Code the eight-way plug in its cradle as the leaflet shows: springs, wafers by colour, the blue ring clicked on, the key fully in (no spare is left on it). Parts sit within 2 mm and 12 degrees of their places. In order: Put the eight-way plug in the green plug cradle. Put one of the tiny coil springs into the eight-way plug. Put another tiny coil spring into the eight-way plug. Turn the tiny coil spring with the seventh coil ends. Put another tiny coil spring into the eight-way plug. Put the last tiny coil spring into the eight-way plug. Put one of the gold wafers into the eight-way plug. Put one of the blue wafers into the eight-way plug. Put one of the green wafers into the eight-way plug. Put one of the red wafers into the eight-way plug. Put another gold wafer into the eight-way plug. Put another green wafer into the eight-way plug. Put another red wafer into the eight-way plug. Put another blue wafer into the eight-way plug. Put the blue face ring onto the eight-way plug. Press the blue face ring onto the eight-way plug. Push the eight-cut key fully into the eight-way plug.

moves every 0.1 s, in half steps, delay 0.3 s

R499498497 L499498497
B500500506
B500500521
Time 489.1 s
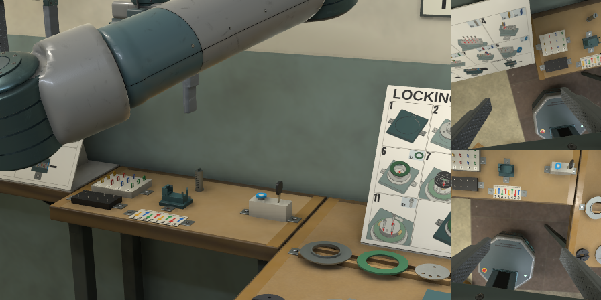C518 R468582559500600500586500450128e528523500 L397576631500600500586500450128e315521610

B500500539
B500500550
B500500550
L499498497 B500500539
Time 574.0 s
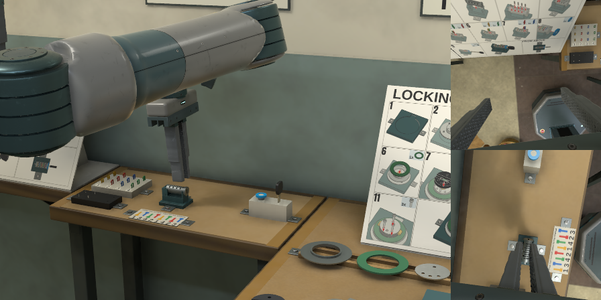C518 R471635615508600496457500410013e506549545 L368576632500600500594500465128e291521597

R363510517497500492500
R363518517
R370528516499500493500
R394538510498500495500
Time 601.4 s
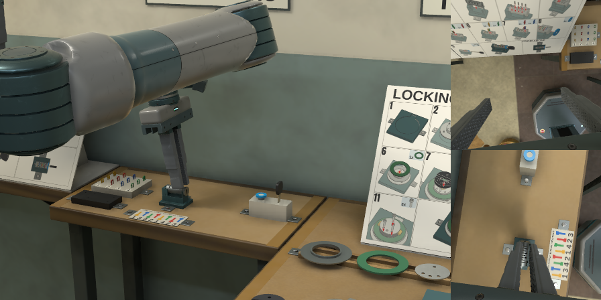C518 R473639613516599492457500410013e504550546 L368576632500600500594500465128e291521597

R475480513499480502500
R460484523498460504500
R452488528498438506500e464496524
R448492531499424508500
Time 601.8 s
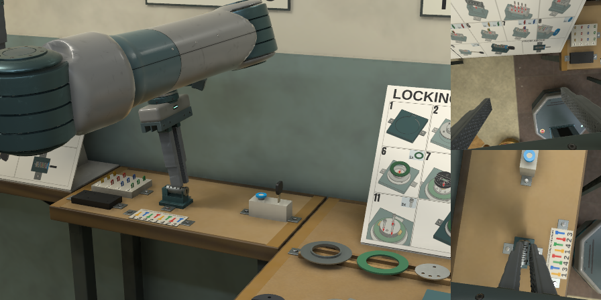C518 R473637614516599493459500409013e503549547 L368576632500600500594500465128e291521597

R445494534499416508500
R444494535499414508500
R442496535499412508500
R441498534497412507500
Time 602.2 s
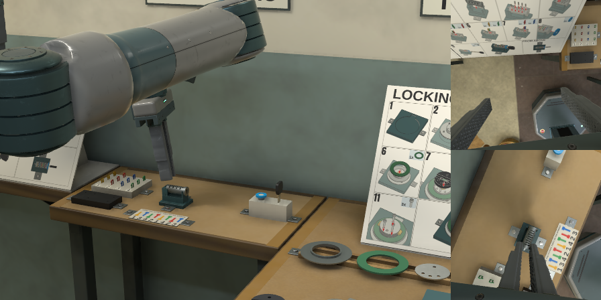C518 R465636619514599497493498400013e498548550 L368576632500600500594500465128e291521597

R441500532497412507500
R441502532497414507500
R443502533499414508500
R444502531499418508500
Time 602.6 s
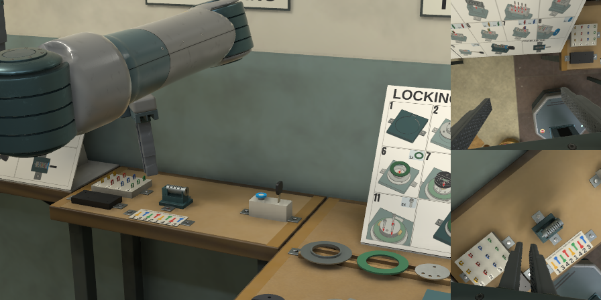C518 R455635625510599501542497409013e492550554 L368576632500600500594500465128e291521597

R444504531499424508500
R434510535498444506500
R420514543498466504500
R420524541
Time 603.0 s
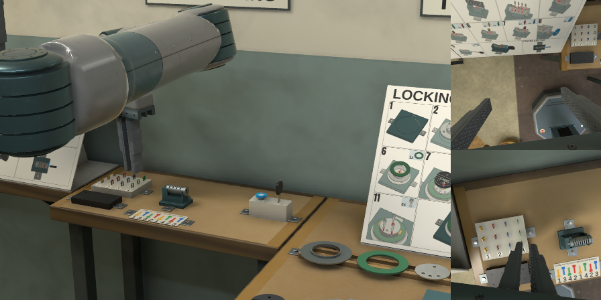C518 R445636631504600503580499440013e486553557 L368576632500600500594500465128e291521597

R434532533
R459532520
R483524510
R496516500
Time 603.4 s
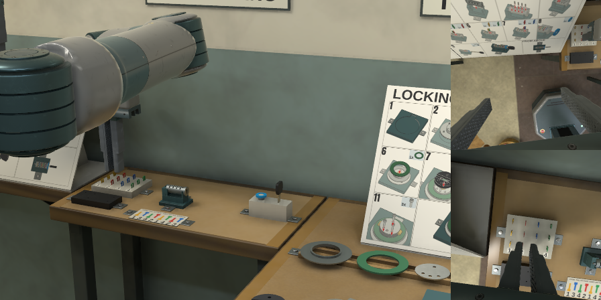C518 R434638637501600502590500457013e475557562 L368576632500600500594500465128e291521597

R501510498502500501497
hold
R501500498502500501497
hold
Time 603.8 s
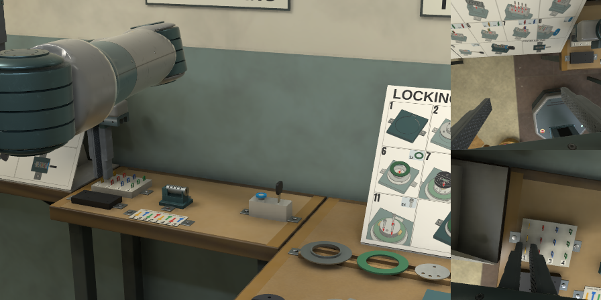C518 R429643640501600503590500457013e468561564 L368576632500600500594500465128e291521597

R502498496500500500497
hold
hold
hold
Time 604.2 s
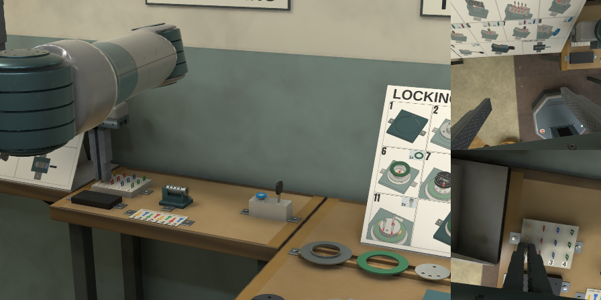C518 R429644640501600503590500457000e468561564 L368576632500600500594500465128e291521597

hold
hold
hold
hold
R502488496
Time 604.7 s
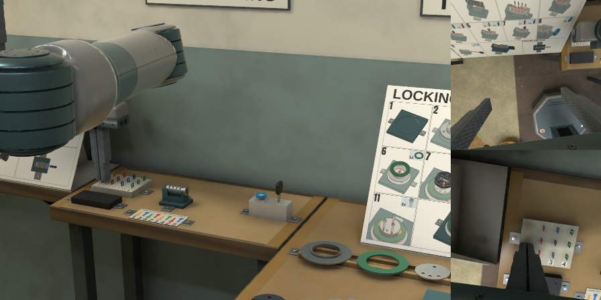C518 R429644640501600503590500457001e468561564 L368576632500600500594500465128e291521597

R504478495
R513464490
R524454484
R550452469
R572454456
R594464446
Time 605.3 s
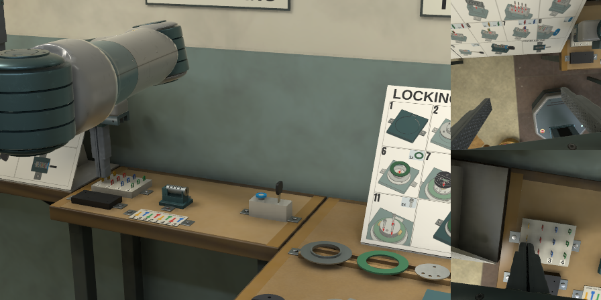C518 R430640640501600503590500457001e471558563 L368576632500600500594500465128e291521597

R602474442
R605484439e601480449
R605490439
R603498439
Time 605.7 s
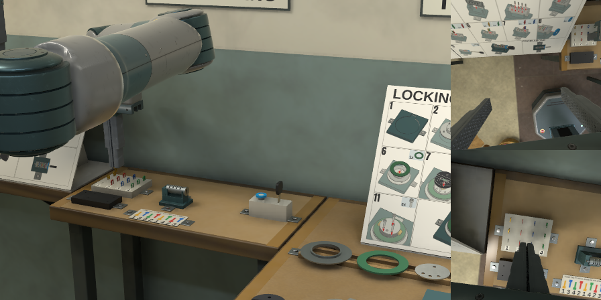C518 R442634633501600503590500457001e487553557 L368576632500600500594500465128e291521597

R598506441
R581514451
R560518464
R535514478
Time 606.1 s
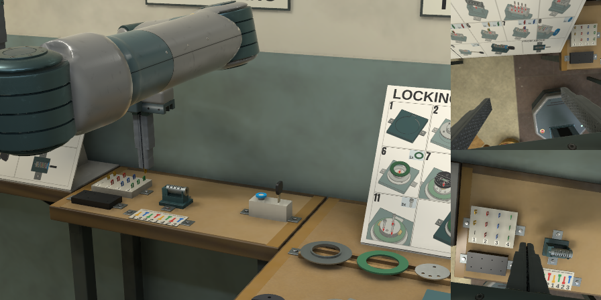C518 R459633623501600503590500457001e503550547 L368576632500600500594500465128e291521597

hold
R504502495
hold
hold
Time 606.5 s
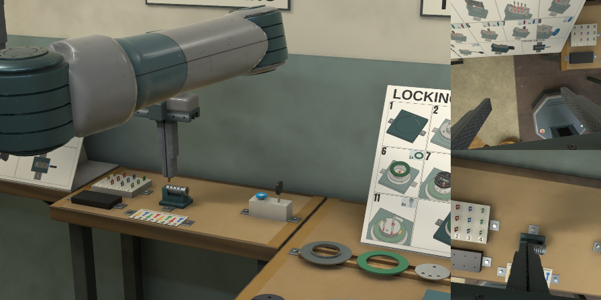C518 R469635618501600503590500457001e509552542 L368576632500600500594500465128e291521597

hold
R502502496
R502506496
R501508498
R499504497
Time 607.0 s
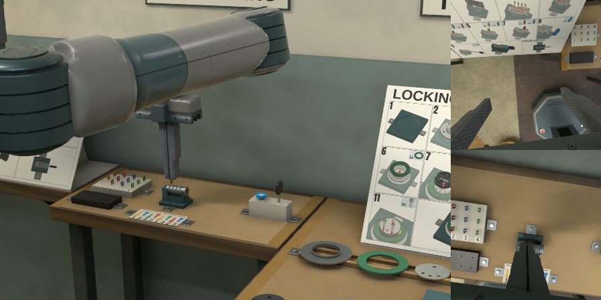C518 R469636618501600503590500457001e509552542 L368576632500600500594500465128e291521597

R496502498
R494502500
R493502501
hold
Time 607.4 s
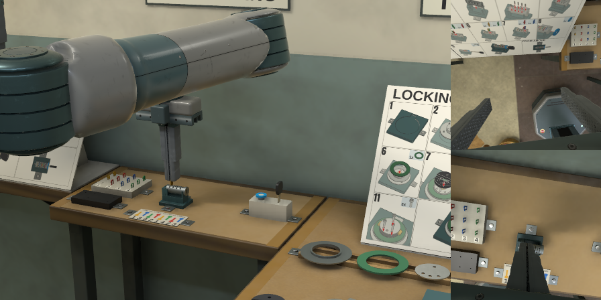C518 R469636618501600503590500457001e509552542 L368576632500600500594500465128e291521597

hold
R501502498
R502500496
hold
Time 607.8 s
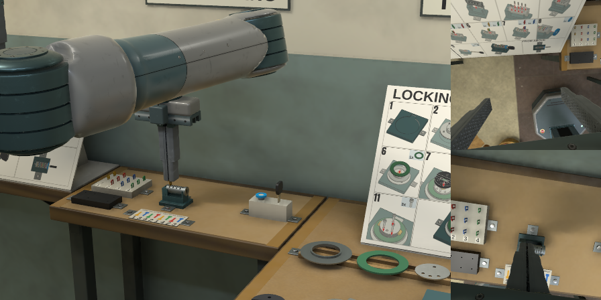C518 R468637618501600503590500457001e509553543 L368576632500600500594500465128e291521597

hold
hold
R503498499503500499500
R502498501
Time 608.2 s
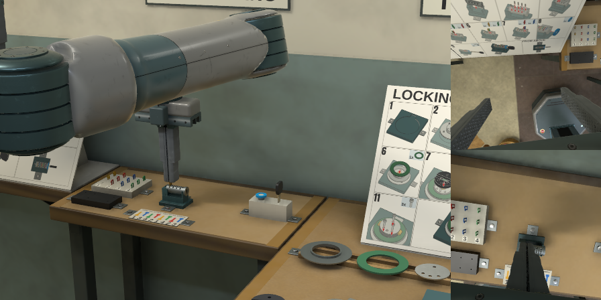C518 R468637618501600503590500457001e509553543 L368576632500600500594500465128e291521597

R504500502503500499500
R503502499503500499500
R503504499
R501506498
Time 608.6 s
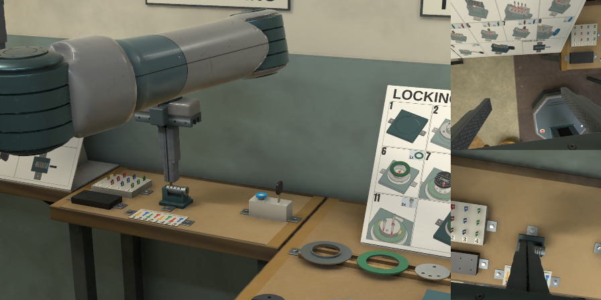C518 R469637618502600504590500457001e509553543 L368576632500600500594500465128e291521597

hold
hold
hold
hold
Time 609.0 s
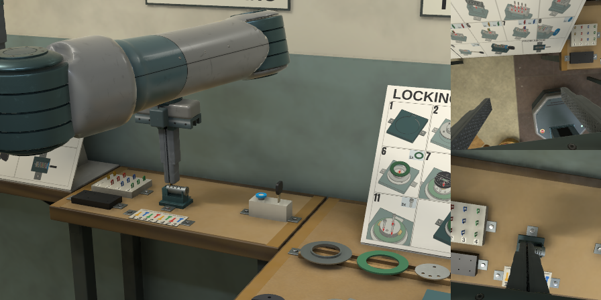C518 R469638618502600504590500457001e509553542 L368576632500600500594500465128e291521597

R502500496
R502500496500500500512
hold
R500500496
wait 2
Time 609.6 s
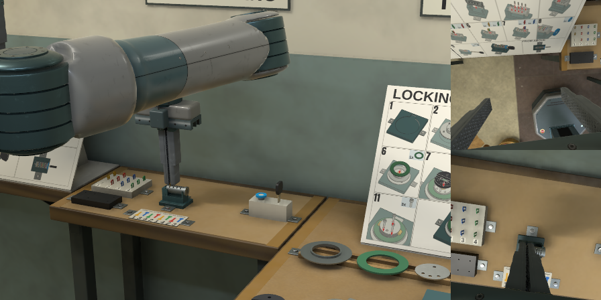C518 R469639618502600504590500457013e509553542 L368576632500600500594500465128e291521597

R501492498
R497486501
R478480512
R453478526497500501500
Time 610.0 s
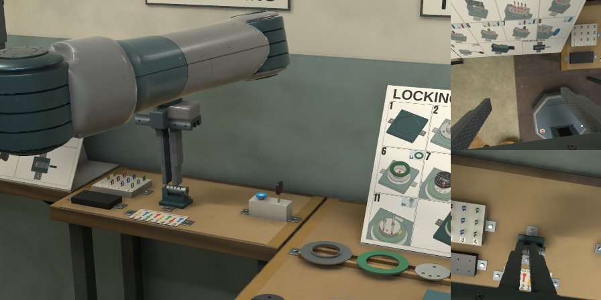C518 R469639618502600504590500457013e509553542 L368576632500600500594500465128e291521597

R422482542497500503500
R402492555495500502500
R391506561495500502500
R392516562495500502500
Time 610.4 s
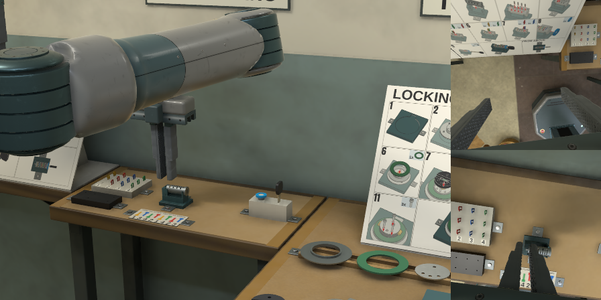C518 R463636622501600503590500457013e504552547 L368576632500600500594500465128e291521597

R412528550
R436536534
R466534519
R486524507
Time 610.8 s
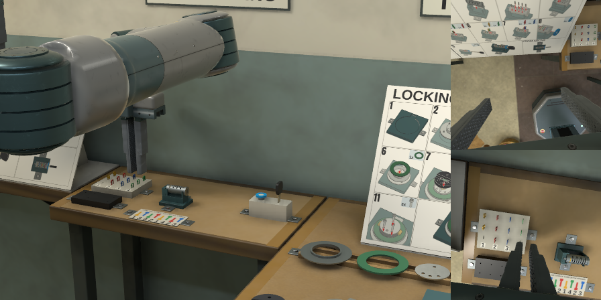C518 R447637631500600500590500457013e490555555 L368576632500600500594500465128e291521597

R497516501
R499510497
hold
hold
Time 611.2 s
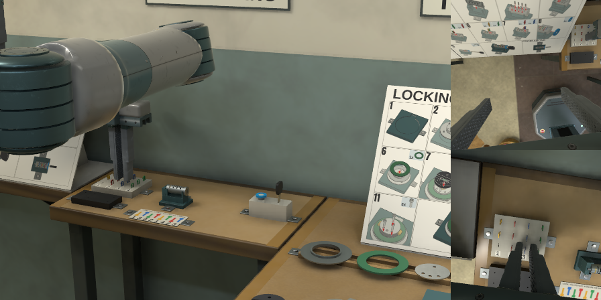C518 R441643635500600500590500457013e480560560 L368576632500600500594500465128e291520597

hold
R502498496500500500497
hold
hold
R501498498500500500497
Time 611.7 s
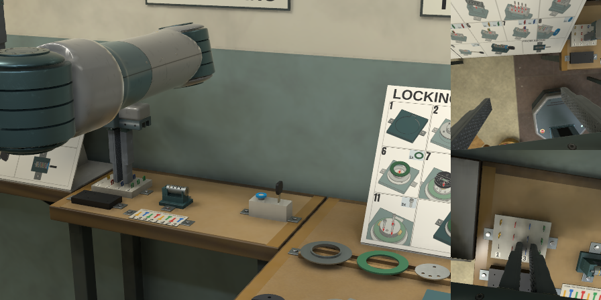C518 R441644635500600500590500457013e479560560 L368576632500600500594500465128e291521597

hold
R502498496500500500497
R502498496
hold
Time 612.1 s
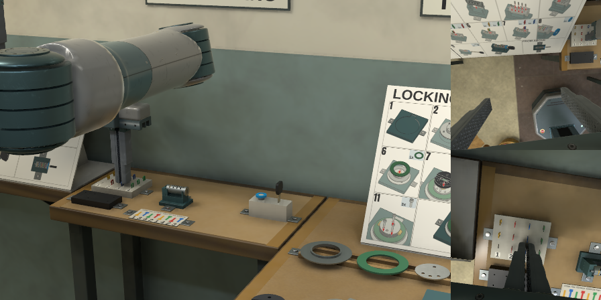C518 R441644635500600500590500457004e479560560 L368576632500600500594500465128e291521597

hold
hold
R501490498
R502480496502502501500
